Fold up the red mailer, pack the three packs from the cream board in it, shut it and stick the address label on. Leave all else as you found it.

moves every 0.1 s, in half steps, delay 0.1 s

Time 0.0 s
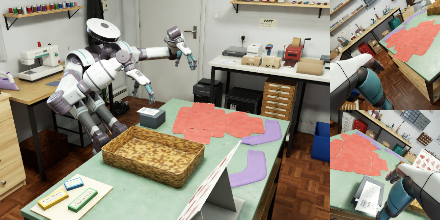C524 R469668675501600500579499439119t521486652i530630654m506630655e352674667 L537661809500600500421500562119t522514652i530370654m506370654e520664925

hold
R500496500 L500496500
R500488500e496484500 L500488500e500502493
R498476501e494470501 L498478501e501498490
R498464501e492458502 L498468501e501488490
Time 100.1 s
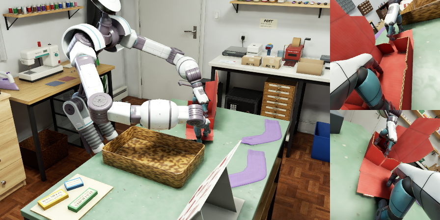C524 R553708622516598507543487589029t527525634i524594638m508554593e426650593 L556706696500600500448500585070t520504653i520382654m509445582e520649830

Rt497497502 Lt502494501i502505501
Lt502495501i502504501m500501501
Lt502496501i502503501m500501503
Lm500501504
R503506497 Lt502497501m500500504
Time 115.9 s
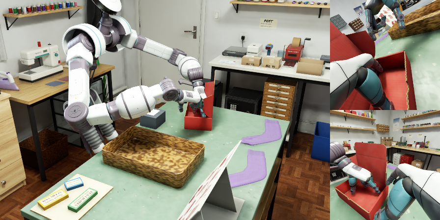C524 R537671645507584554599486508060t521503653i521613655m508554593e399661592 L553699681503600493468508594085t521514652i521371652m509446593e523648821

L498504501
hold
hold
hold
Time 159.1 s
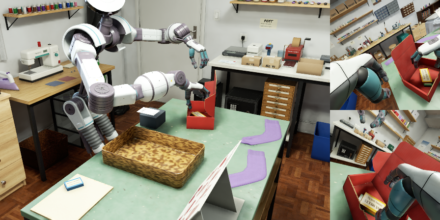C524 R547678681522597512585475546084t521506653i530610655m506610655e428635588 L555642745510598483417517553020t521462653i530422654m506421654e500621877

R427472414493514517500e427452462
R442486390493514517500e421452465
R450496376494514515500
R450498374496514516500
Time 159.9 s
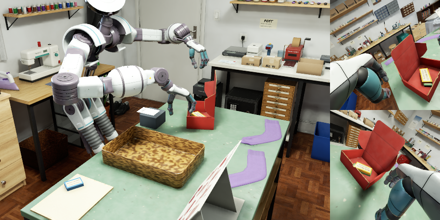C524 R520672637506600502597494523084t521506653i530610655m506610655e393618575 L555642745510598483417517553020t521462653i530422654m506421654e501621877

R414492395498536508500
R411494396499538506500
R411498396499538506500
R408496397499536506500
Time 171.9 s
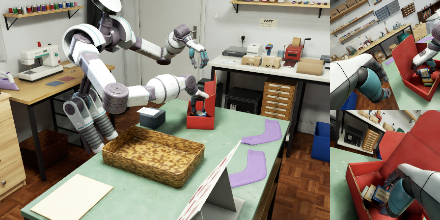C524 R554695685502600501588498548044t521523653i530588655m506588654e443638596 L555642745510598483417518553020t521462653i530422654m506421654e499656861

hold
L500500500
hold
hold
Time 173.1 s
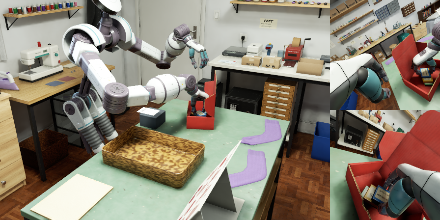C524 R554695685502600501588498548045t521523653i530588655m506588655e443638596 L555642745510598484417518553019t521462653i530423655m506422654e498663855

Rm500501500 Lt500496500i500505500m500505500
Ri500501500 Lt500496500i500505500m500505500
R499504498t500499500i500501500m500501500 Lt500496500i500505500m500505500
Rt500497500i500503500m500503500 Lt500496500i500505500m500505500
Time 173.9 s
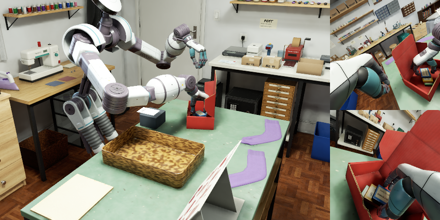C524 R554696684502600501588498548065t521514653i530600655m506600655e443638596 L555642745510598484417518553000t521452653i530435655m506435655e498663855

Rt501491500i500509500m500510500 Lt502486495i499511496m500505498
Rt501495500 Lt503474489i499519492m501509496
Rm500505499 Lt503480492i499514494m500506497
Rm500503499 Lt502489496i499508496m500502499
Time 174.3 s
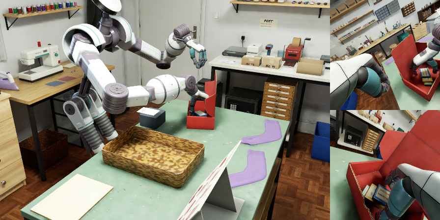C524 R554696684502600501588498548085t521505653i530610655m506610655e443638596 L555642745510598484417518553000t521448652i532437654m506439653e498663855

Lt500497499i498503499m500499501
Lt500501500i500501500m500498501
Li500501500
Lt500500499
hold
Rm500499500
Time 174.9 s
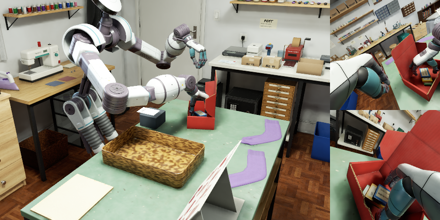C524 R554696684502600501588498548086t522505653i530610655m506612654e443638596 L555642745510598484417518553000t521450652i531435655m506437654e498663855

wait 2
Lt501498500
R498496501501500497500 L502496495501498502500i499502499
R496480499508498487500 L521480468504492505500
R492462496515494476500 L540460438509488507500
R489444487516494473500 L550446413511484509500
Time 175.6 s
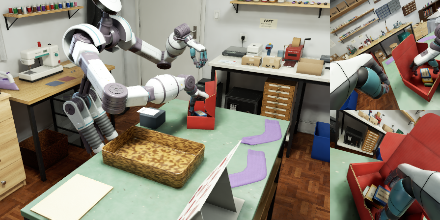C524 R553694685506600503587493548086t522505653i530610655m506611654e441638595 L557640744509598485415516551000t521451652i530436655m506437654e502662851

R484428484515498476500 L554442405514482510500
R462426481508504487500 L553444408514482510500e585430371
R436434473502508499500 L549448409513484508500e575402404
R430442450500506506500 L538460413510488505500e561392437
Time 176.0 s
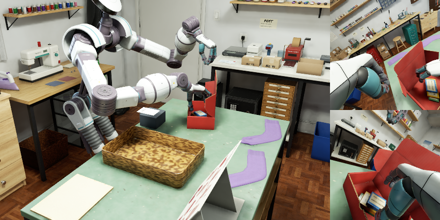C524 R550681682521597512584476548086t522505653i530610655m506611654e429637589 L568629726503600494409505541000t521450652i530436655m506437654e521651825

R440452423501500510500 L526476415507492502500e545404453
R459462400506488511500 L516498416e526442453
R482464381511480507500e430466474 L508510419500498500500e515476446
R499464374516476503500e444494485 L504518427
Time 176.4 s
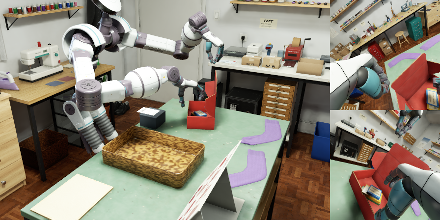C524 R537670668516598513585479548086t522505653i530610655m506611654e414627581 L574624709500600501406500535000t521450652i530436655m506437654e531632813

R504470378519474500500 L501524434
R522464393523472492500 L501518447
R544466413529470486500 L496518459
R566474435535470479500 L498516475
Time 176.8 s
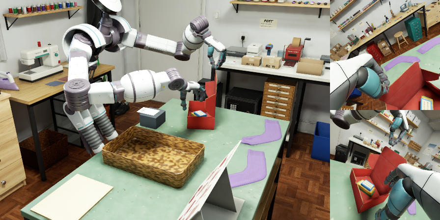C524 R538662644514595528575471560086t522505653i530610655m506611654e405627579 L575627695500600501406500535000t521450652i530436655m506437654e533632802

R587478451540470476500 L501510489
R597482462541472473500 Lt501498500
R595484469541474473500e627556568
R577488478532478476500
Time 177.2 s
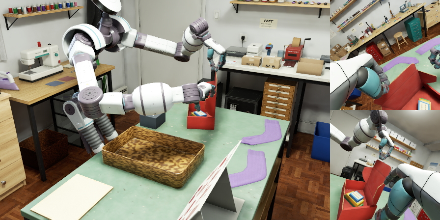C524 R554656634520580556554443562086t522505653i530610655m506611654e422641587 L574630691500600501406500535000t521450652i530436655m506437654e532633799

R543492489518488485500 Lt501497499i500503499
R515498499
Lt501498499i500502499
hold
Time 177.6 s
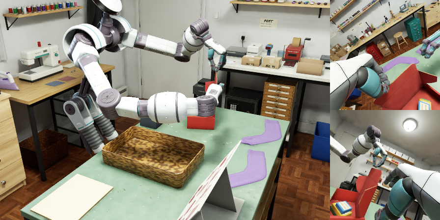C524 R565654632522568570540428557086t522505653i530610655m506611654e437645596 L575630692500600500406500535000t521450652i530436655m506437654e532633799

hold
hold
R503502501 L504504501
R502502499 L503502501
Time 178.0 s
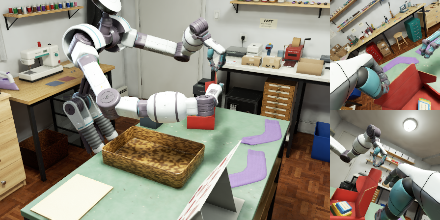C524 R564654632522568570541429557086t522505653i530610655m506611654e437645596 L574630692500600500406500535000t521450652i530435654m506437654e532633799

hold
R500500500
hold
hold
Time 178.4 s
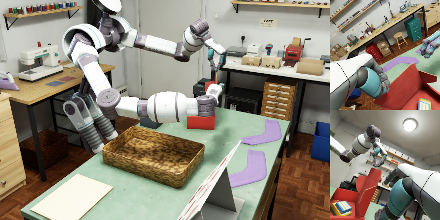C524 R565654632522568570541429557086t522505653i530610655m506611654e437645596 L575630692500600500406500535000t521450652i530435654m506437654e532633799

L500502500
L502506499499500498500
L502508499
L503510501
L503508501
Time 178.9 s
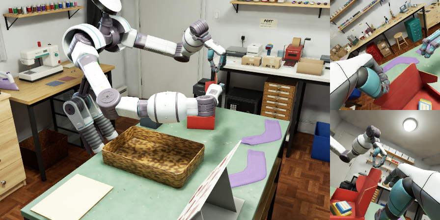C524 R565654632522568570541429557086t522505653i530610655m506611654e437645596 L575631692501600500406501535000t521450652i530435654m506437654e532634800

L501510502
L500510500
L500510500
L500500500
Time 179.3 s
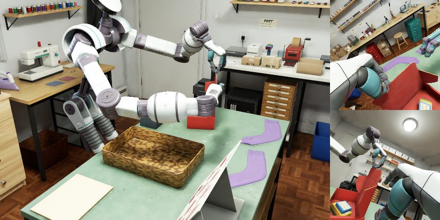C524 R565654632522568570541429557086t522505653i530610655m506611654e437645596 L575632692501600500406501535000t521450652i530436654m506437654e532635800

Li500501500
hold
hold
hold
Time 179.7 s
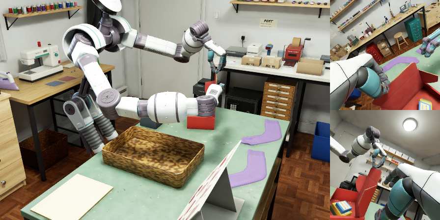C524 R565654632522568570541429557086t522505653i530610655m506611654e437645596 L575632692501600500406501535000t521450652i530436654m506437654e532635800

hold
L478506503499500485500
L455510505497500472500
L446516508497500467500
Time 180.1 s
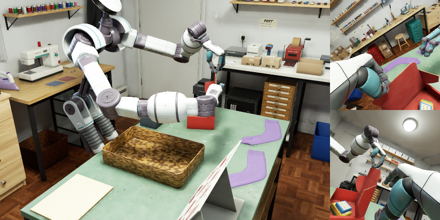C524 R565654631522568570541429557086t522505653i530610655m506611654e437645596 L573633692508600499407507535000t521450652i530436654m506437654e531635801

L451522506497500472500
L461530505497500473500
L467538503500500475500t501498500
L472548503500500475500
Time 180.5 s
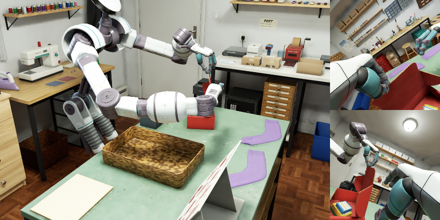C524 R564654632522568570541429557086t522505653i530610655m506611654e437645596 L563634693529595496411529534000t520451652i530437654m506437654e529641807

L475560502499498473500t501492498i500503499m500502499e484530529
L482568502499498473500t501494498i500502499m500501499
L484560501498500471500i500503499
L484554503498500471500t502495499
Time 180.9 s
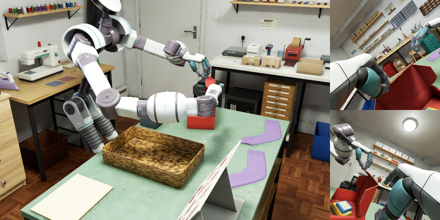C524 R565654632522568570541429557086t522505653i530610655m506611654e437646596 L559643693548588495418547533000t520450652i530437654m506438653e526646813

L488554502498500469500i499504499
L494554500498498469500e481530519
L500554500498498469500
L508552499498500469500
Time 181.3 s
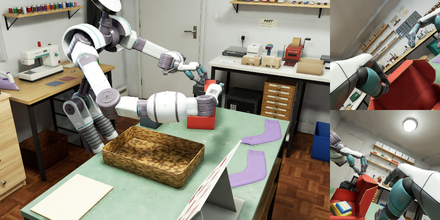C524 R564654632522568570541429557086t522505653i530610655m506611654e437645596 L557653693566575493430564532000t520450653i530436655m506437653e522653817

L511552501498500471500t501498499i500503499m500500501
L508534499498500482500i500502499
Lt501498499
L502504499i500502499
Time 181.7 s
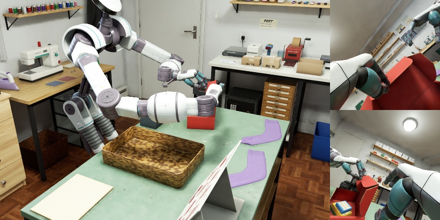C524 R565654632522568570541429557086t522505653i530610655m506611654e437645596 L559660693577563492442575531000t520450653i530436655m506437654e518659820

hold
L497504503t501499500i500501500m500499500
L476500521501500502500t501510502i500490502m500488502e498496518
L453494542500502506500t500530503i501471503m500470503e492494539
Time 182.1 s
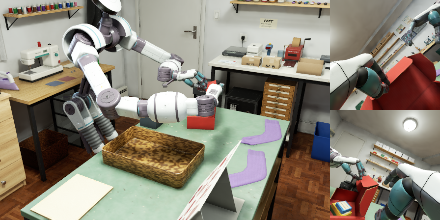C524 R565654632522568570541429557086t522505653i530610655m506611654e437645596 L558660694577563492442575531000t520450653i530434655m506436654e518659820

L447484561496508520500t501540501i501460500m500459500e490484563
L456476570495514535500t500533499i500470498m500471499e490470586
L469470574497520546500i499479496m500484497e486448606
L477466576497526547500i499491498m500488498e481426623
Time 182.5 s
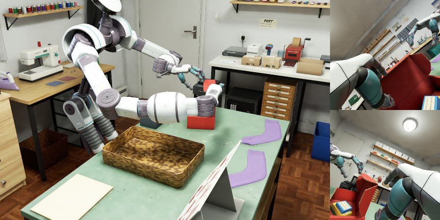C524 R565654632522568570541429557086t522505653i530610655m506611654e437646596 L547657706564575486432565534075t521490654i531395656m506395656e516656832

L491462577502532544500i499497499m500490497e472404639
R500504506 L502462580505540539500m500497500e457392646
R504494535 L514458578507544533500m500502501e448386637
R506496568 L521462573507546527500m500504501e444394619
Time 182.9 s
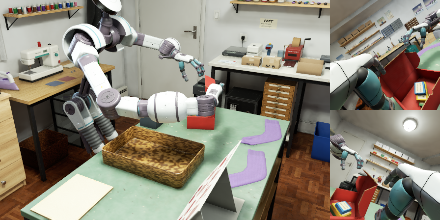C524 R565654632522568570541429557086t522505653i530610655m506611654e437645596 L545651721535590476426543553087t521495654i529389654m506386654e510638859

R508496559 L532468561500548519500
R505500526 L544480548489546512500
L558498527473542503500
L567512509463538496500e466488535
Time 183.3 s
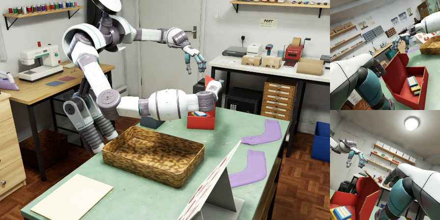C524 R566653642522569569541429557086t522505653i530610655m506611654e437647597 L551646733516593467443536574085t521495654i529389654m506389654e499620879

R499502498 L562520502464528493500e484496516
L551514499470518493500e495506504
L537514498477512493500e498526494
L533512497479512495500e496548489
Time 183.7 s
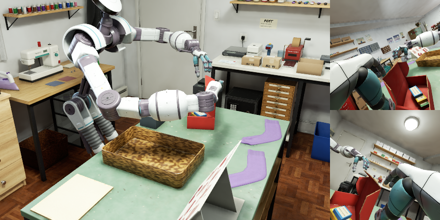C524 R566653642522568570541429557086t522505653i530610655m506611654e437647597 L562648732512582444459555573085t521495654i529389654m506389654e495619883

L533516497479512495500e494572483
L545522489479512495500e498602465
L556532479477512493500e503626442
L546526480482510496500
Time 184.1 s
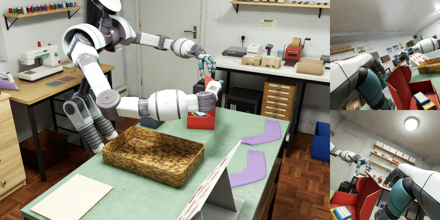C524 R565653642522568570541429557086t522505653i530610655m506611654e437647597 L570651730510573432468567567085t521495654i529389654m506389654e494633879

L522516490
hold
L496498501499500498500
hold
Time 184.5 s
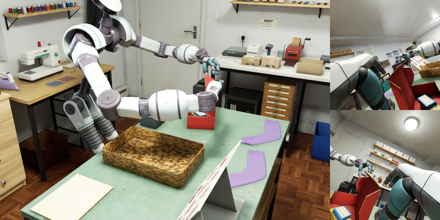C524 R566653642522568570541429557086t522505653i530610655m506611654e437647597 L574654728508569428471571564085t521495654i529389654m506389654e495646872

hold
hold
hold
hold
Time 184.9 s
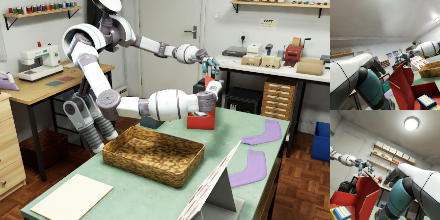C524 R566653642522568570541429557086t522505653i530610655m506611654e437647597 L574654728509568428472571564085t521495654i529389654m506389654e494647872

hold
hold
L500500500
R499498498 L500498500
hold
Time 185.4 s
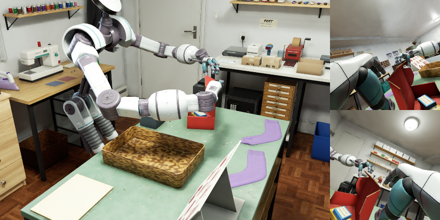C524 R566653642522568570541429557086t522505653i530610655m506611654e437647597 L574654728509568428472571564085t521495654i529389654m506389654e495647872

hold
L497500499
hold
R501502510498500501500 L499500490
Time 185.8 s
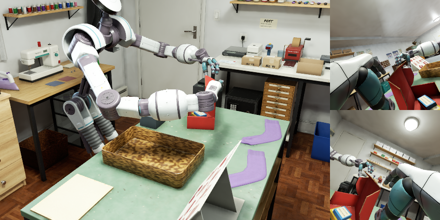C524 R565653642522568570541429557086t522505653i530610655m506611654e437647597 L573654728509568428472571564085t521495654i529389654m506389654e495646872

R504504541496500501500 L496502459504502501500
R505504568494498502500 L494504432507502502500
R506504572492496503500e510498505 L494504426508502504500e548478460
R508504561492496503500e514492504 L496504438508504504500e543476464
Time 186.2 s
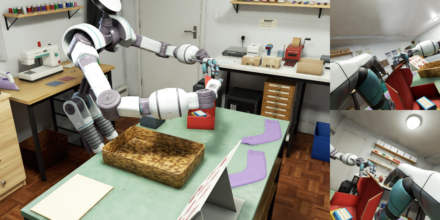C524 R566654649521570568541431559086t522505653i530610655m506611654e437648598 L573654720507570429472570566085t521495654i529389654m506389654e499645868

R507502551491496505500 L497502448510504503500
R505502545489494506500 L494502453512506504500
R507502538486494509500 L495502460515506506500
R507506532482494510500t500501500 L496506465519506506500
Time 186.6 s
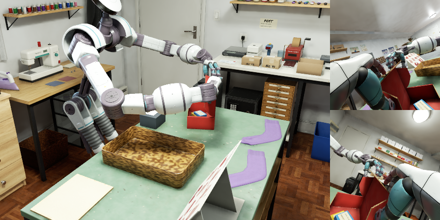C524 R567654660516575564541436565086t522504653i530610655m506611654e441646599 L572655709503575434472564571085t521495654i529389654m506389654e508640861

R507504525479494512500t500502500 L502506474523506507500t501499499
R498506520480494509500t499500500i500502500 L496506482522508503500
R479510514487494492500t500505500i500498500m500498500e487492486 L478510493511506490500t501499500i500500501
R460516507494494477500t500507500i500496500e454516476 L460514501500504477500e489494523
